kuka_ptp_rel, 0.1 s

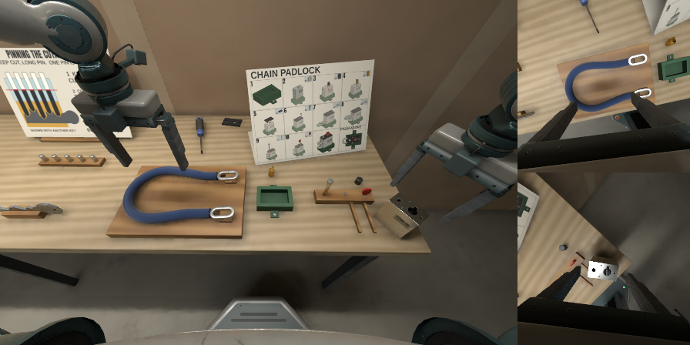R joints 134 76 -124 139 -77 89 -64, 376 -376 129, 0 0 -100, -84 -54 0, 108. L joints -34 138 42 130 119 -64 59, 440 242 184, 0 0 -100, -9 -100 0, 128. Torso joints 636. Base. Head 0 50. Camera 131 -1 517, 64 0 -77, 0 -100 0

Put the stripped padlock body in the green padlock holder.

R: PTP_REL {A1 -1.46, A2 0.11, A3 -0.51, A4 0.42, A5 -1.71, A6 -1.06, A7 0.34}
